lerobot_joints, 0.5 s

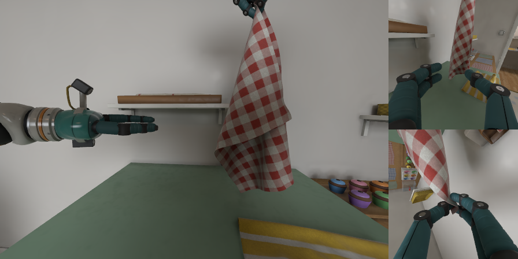R joints 137 37 -94 80 71 -103 29, 563 -107 1347, 71 -54 -45, 70 63 35, 0, tips 0 -5 145, 12 2 148, -12 1 146. L joints 27 64 -22 115 129 -24 29, 479 141 1069, 48 -87 -6, -88 -48 0, 43, tips 0 31 145, 12 -30 146, -12 -30 147. Torso joints 487. Base. Head 6 9. Camera 200 9 1104, 98 10 -15, 10 -100 0
{"right_j1.pos": 137.3, "right_j2.pos": 37.3, "right_j3.pos": -94.1, "right_j4.pos": 79.6, "right_j5.pos": 71.2, "right_j6.pos": -102.6, "right_j7.pos": 28.7, "right_grip.pos": 0, "right_thumb_x.pos": 0.0, "right_thumb_y.pos": -4.8, "right_thumb_z.pos": 145.1, "right_index_x.pos": 11.5, "right_index_y.pos": 2.0, "right_index_z.pos": 147.6, "right_middle_x.pos": -11.5, "right_middle_y.pos": 0.7, "right_middle_z.pos": 146.3, "left_j1.pos": 26.6, "left_j2.pos": 64.1, "left_j3.pos": -22.5, "left_j4.pos": 115.0, "left_j5.pos": 129.1, "left_j6.pos": -23.7, "left_j7.pos": 29.2, "left_grip.pos": 34, "left_thumb_x.pos": 0.0, "left_thumb_y.pos": 30.8, "left_thumb_z.pos": 145.5, "left_index_x.pos": 11.5, "left_index_y.pos": -29.6, "left_index_z.pos": 146.3, "left_middle_x.pos": -11.5, "left_middle_y.pos": -29.8, "left_middle_z.pos": 146.7, "t1.pos": 487.2, "forward.pos": 0.0, "left.pos": 0.0, "turn_left.pos": 0.0, "pan.pos": 5.7, "tilt.pos": 8.6}

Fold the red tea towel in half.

{"right_j1.pos": 138.1, "right_j2.pos": 39.7, "right_j3.pos": -101.0, "right_j4.pos": 87.4, "right_j5.pos": 63.1, "right_j6.pos": -103.0, "right_j7.pos": 24.0, "right_grip.pos": 0, "right_thumb_x.pos": 0.0, "right_thumb_y.pos": 17.5, "right_thumb_z.pos": 131.9, "right_index_x.pos": 11.5, "right_index_y.pos": -17.0, "right_index_z.pos": 137.1, "right_middle_x.pos": -11.5, "right_middle_y.pos": -16.3, "right_middle_z.pos": 137.1, "left_j1.pos": 32.5, "left_j2.pos": 67.9, "left_j3.pos": -32.7, "left_j4.pos": 120.2, "left_j5.pos": 122.8, "left_j6.pos": -11.3, "left_j7.pos": 37.0, "left_grip.pos": 34, "left_thumb_x.pos": 0.0, "left_thumb_y.pos": 30.9, "left_thumb_z.pos": 145.4, "left_index_x.pos": 11.5, "left_index_y.pos": -29.5, "left_index_z.pos": 146.3, "left_middle_x.pos": -11.5, "left_middle_y.pos": -29.9, "left_middle_z.pos": 146.6, "t1.pos": 487.2, "forward.pos": -0.1, "left.pos": -0.1, "turn_left.pos": 0.0, "pan.pos": 5.7, "tilt.pos": 8.6}
